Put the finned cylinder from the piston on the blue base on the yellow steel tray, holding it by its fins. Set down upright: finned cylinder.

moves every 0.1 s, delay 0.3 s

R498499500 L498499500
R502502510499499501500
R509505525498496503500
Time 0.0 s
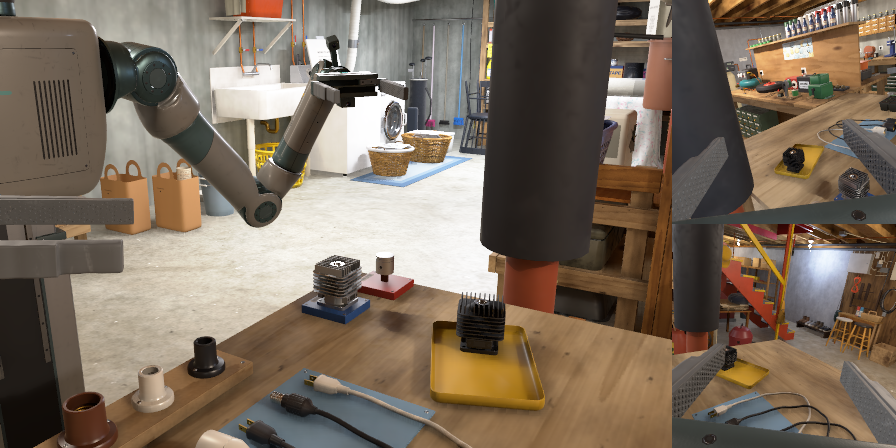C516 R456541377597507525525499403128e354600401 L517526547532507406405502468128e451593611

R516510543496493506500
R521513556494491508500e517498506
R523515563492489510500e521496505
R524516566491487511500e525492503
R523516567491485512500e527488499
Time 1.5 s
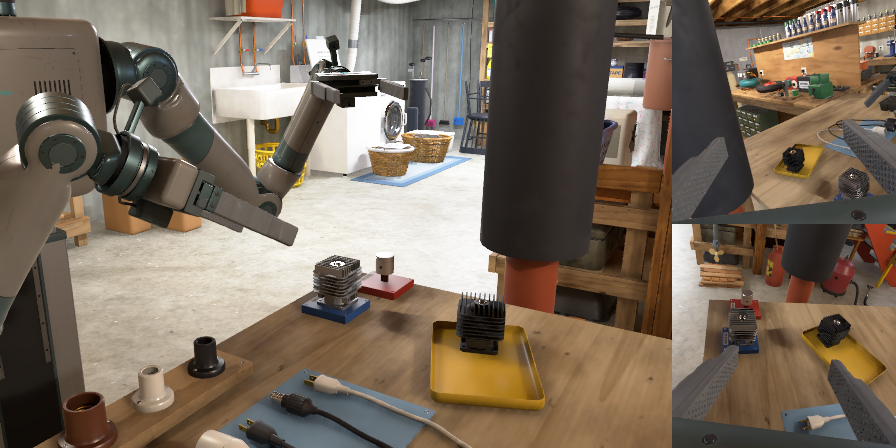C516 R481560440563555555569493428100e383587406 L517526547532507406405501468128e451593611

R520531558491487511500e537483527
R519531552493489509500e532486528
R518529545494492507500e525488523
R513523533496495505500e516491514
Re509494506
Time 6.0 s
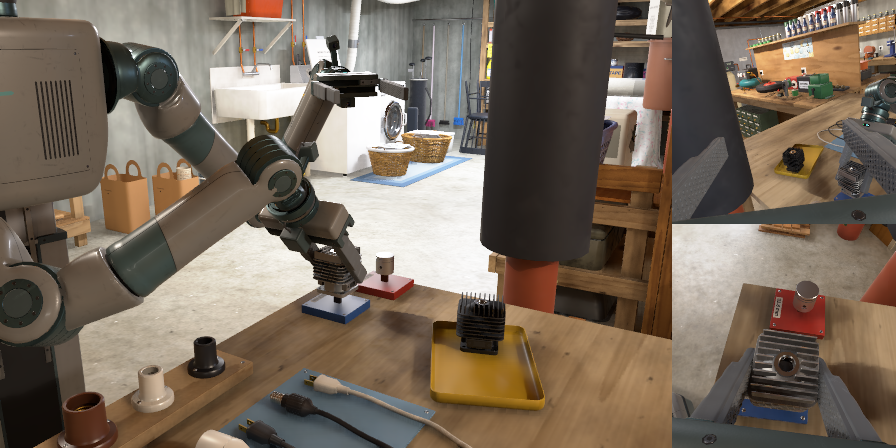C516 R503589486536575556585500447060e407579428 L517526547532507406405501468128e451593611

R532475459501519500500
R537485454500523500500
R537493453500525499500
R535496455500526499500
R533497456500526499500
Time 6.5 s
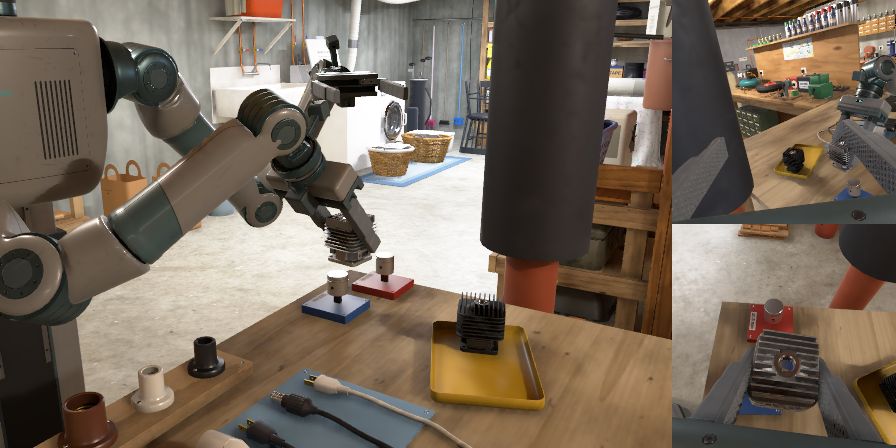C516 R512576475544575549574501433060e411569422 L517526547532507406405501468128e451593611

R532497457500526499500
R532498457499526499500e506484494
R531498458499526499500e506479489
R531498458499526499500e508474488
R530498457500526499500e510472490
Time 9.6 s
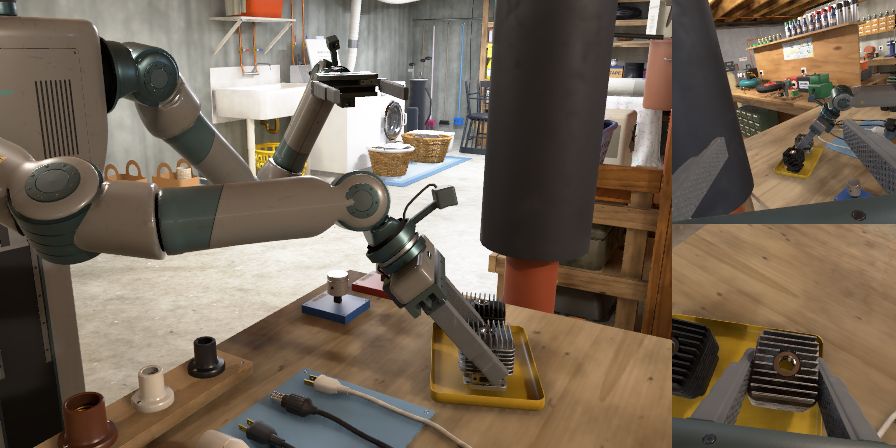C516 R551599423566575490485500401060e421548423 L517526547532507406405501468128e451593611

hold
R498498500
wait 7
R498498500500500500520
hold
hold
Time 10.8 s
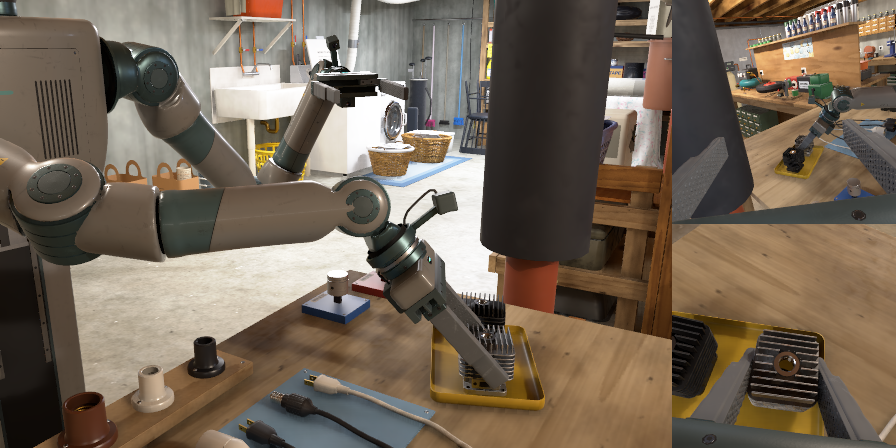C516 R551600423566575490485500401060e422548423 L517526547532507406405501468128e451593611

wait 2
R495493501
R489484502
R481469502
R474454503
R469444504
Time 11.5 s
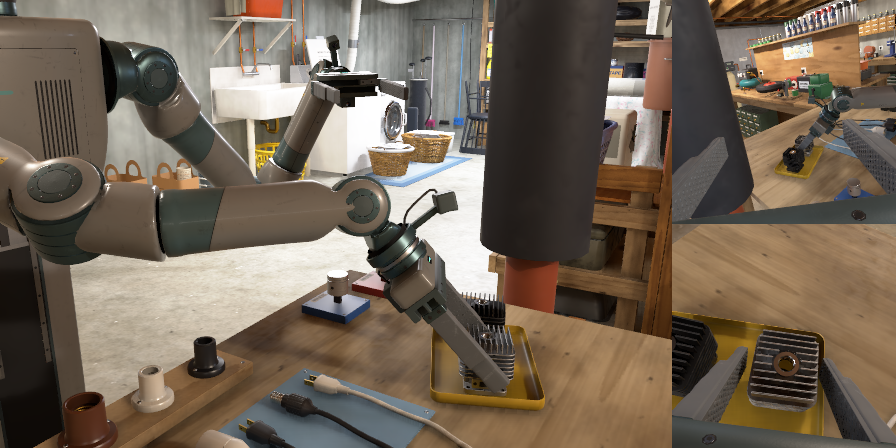C516 R551599423565575490485500401080e421548421 L517526547532507406405501468128e451593611

R468440504
R470445504
R475454504
R482468502
R489481501
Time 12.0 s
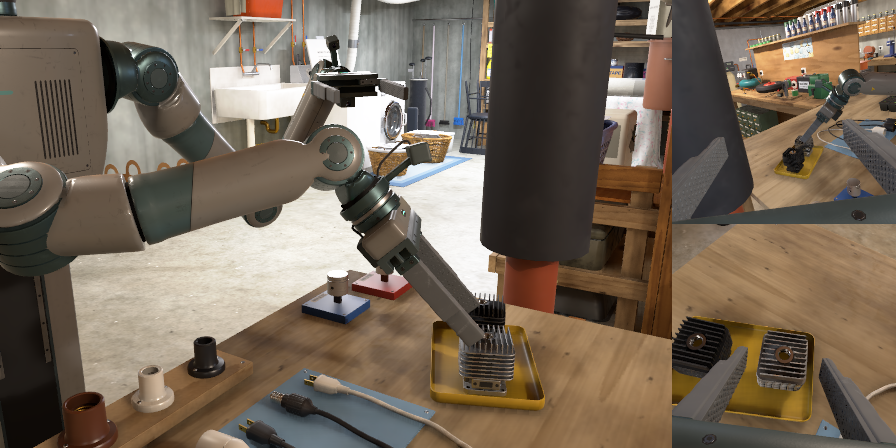C516 R541580424566575490485500401080e415546408 L517525547532507406405502468128e451593611

hold
hold
hold
hold
hold
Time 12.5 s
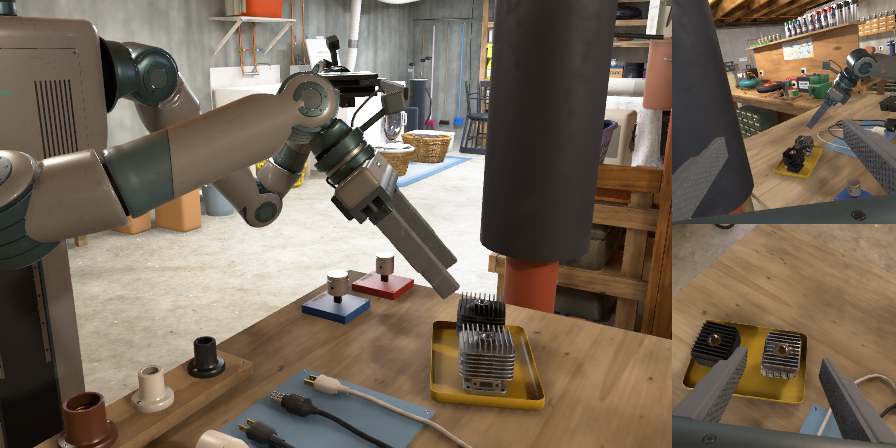C516 R535570425566575490485500401080e414543404 L517526547532507406405501468128e451593611

hold
hold
hold
hold
hold
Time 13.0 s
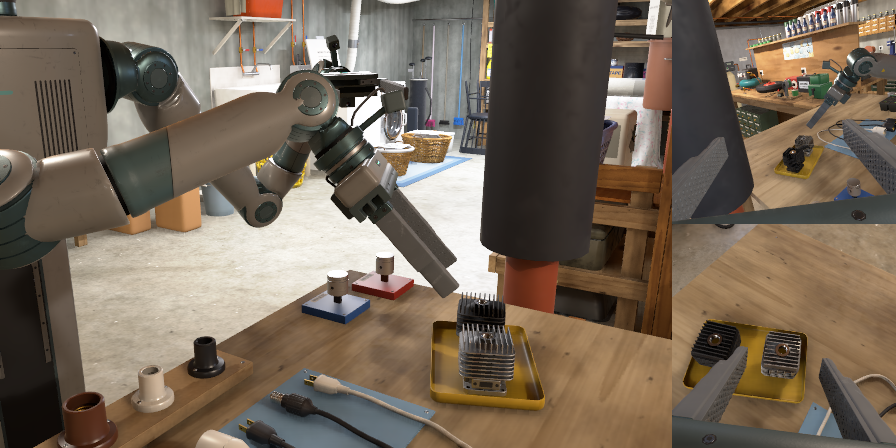C516 R535570425565575490485500401080e414543404 L517526547532507406405501468128e451593611

hold
hold
hold
hold
hold
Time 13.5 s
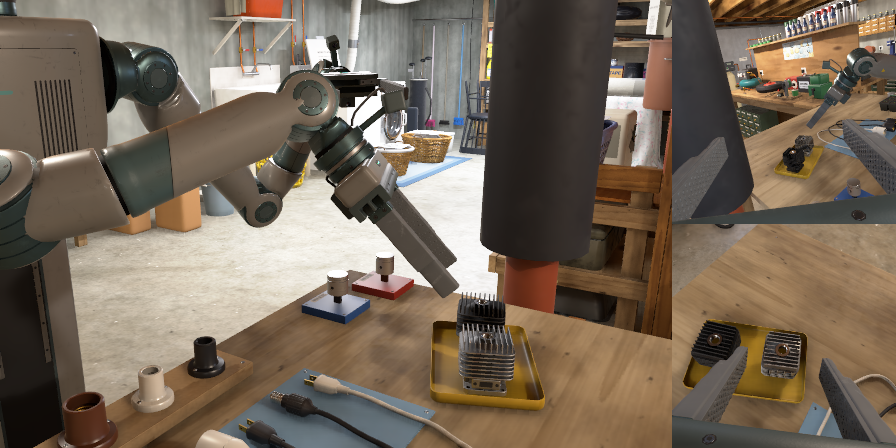C516 R535570425565575490485500401080e414543404 L517526547532507406405501468128e451593611

done
